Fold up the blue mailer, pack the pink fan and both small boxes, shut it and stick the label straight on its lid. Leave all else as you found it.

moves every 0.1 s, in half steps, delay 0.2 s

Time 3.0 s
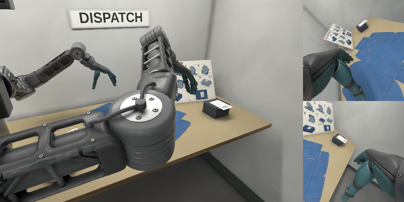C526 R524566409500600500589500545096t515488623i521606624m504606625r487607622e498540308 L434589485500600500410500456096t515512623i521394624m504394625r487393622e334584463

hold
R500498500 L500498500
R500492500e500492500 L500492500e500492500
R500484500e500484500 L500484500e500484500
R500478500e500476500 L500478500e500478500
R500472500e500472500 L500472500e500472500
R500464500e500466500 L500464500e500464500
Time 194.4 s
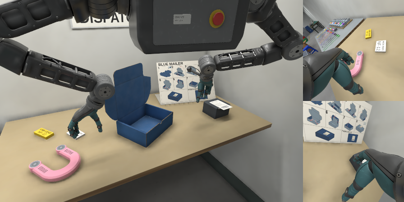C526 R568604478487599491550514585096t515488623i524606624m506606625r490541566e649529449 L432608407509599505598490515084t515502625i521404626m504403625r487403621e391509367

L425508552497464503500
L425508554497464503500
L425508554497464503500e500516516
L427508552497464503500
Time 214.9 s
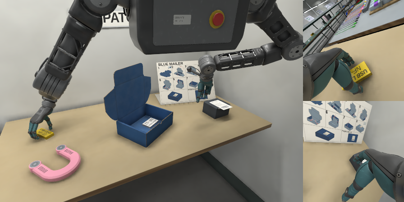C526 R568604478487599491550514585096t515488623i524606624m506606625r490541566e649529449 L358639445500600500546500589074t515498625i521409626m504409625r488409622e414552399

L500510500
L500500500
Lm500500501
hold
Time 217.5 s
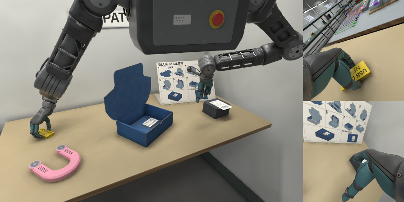C526 R568604478487599491550514585096t515488623i524606624m506606625r490541566e649529449 L358640445500600500546500589044t515486625i521428626m504426626r487430622e415552400

Lt500499500m500506500
Lt500495499i500505499m500501499r500501500
Lt500490499i500507499m500502499
Lt501485498i500509498m500502498r500502499
Lm500503499r500502499
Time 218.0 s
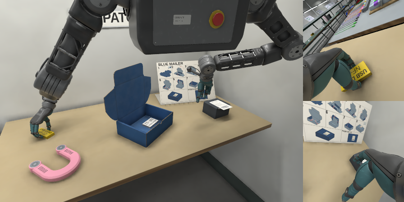C526 R568604478487599491550514585096t515488623i524606624m506606625r490541566e649529449 L358640445500600500546500589041t515486624i521429626m504430625r487429622e415552400

Li500509498m500505499
Lr500501500
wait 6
L500476500
L500448500
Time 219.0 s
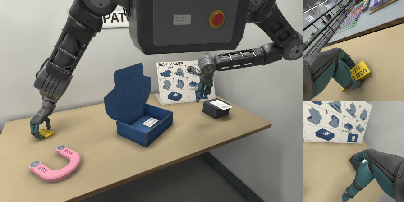C526 R568604478487599491550514585096t515488623i524606624m506606625r490541566e649529449 L358640445500600500546500589040t515485624i521430626m504430625r487430621e415552400

L498420499
L502404499
L520408487500506500500
L541426472500512500500
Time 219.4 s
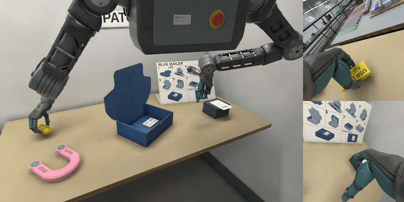C526 R568604478487599491550514585096t515488623i524606624m506606625r490541566e649529449 L358627445500600500547500588040t515485624i521430626m504430625r487430621e412550392

L566460456500518500500e503482414
L583488449500522500500e513480410
L590500444498526499500
L591502442499526498500
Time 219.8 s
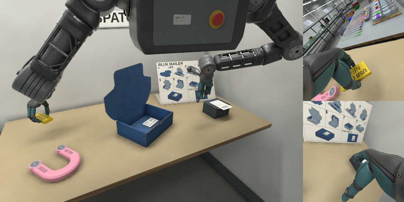C526 R568604478487599491550514585096t515488623i524606624m506606625r490541566e650529449 L369613439499600501556500583040t515485624i521430626m504430625r487430621e413546373

L589502442501526498500
L589500442500526500500e521464425
L591500442498524499500e516460434
L590500444500524500500t499487498e515458440
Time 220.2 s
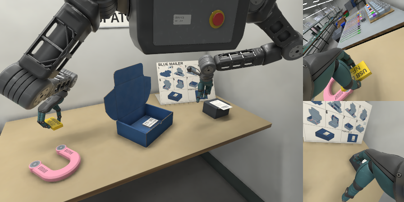C526 R568604478487599491550514585096t515488623i524606624m506606625r490541566e649529449 L389613426500600501571500570040t515485624i521430626m504430625r487430621e418539355

L590502444500526500500
L589502442498526499500
L589500442500526500500
L590500444501526498500e506456464
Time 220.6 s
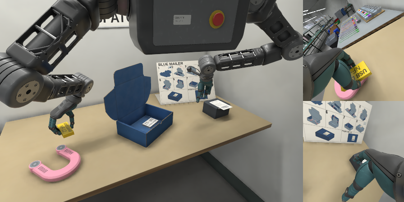C526 R568604478487599491550514585096t515488623i524606624m506606625r490541566e649529449 L411613412499600500584500554040t514485624i521430626m504430625r487430622e421530343

L591500442501526498500e501458473
L590500444500526500500e506468477
L591500442500526500500e512474479
L591500449498526499500e515486483
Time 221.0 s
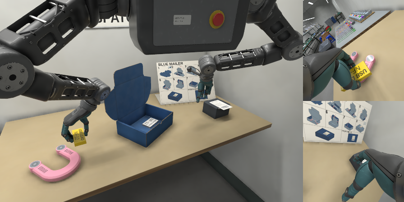C526 R568604478487599491550514585096t515488623i524606624m506606625r490541566e649529449 L431613399500600501593500536040t514485624i521430626m504430625r487430622e423521336

L589500479498526499500e523512492
L586500518500528500500t501487498e532540503
L576500555501528498500
L565500579501526498500
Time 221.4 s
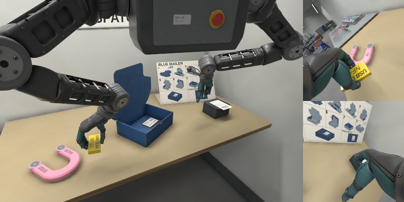C526 R568604478487599491550514585096t515488623i524606624m506606625r490541566e649529449 L448613394500600500598500519040t514485624i521430626m504430625r487430622e428524334

L560500590500526500500
L559498591500526500500e541576545
L560498590500524500500e539572553
L560498590500524500500
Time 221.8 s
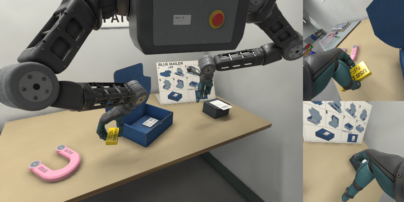C526 R568604478487599491550514585096t515488623i524606624m506606625r490541566e649529449 L463613410500600500600500499040t515485624i521430626m504430625r487430622e438540342

L560500590499526498500e555558549
L560500590499526498500e565550543
L561498588500526500500
L559498587502526501500
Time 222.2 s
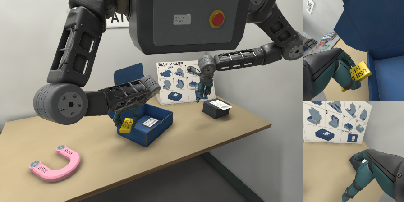C526 R568604478487599491550514585096t515488623i524606624m506606625r490541566e649529449 L476612430500600500598500479040t515485624i521430626m504430625r487430622e450553353

L558498589501524498500
L558498589501524498500e530538577
L560498590501526498500e521534587
L556502588500526500500e522526585
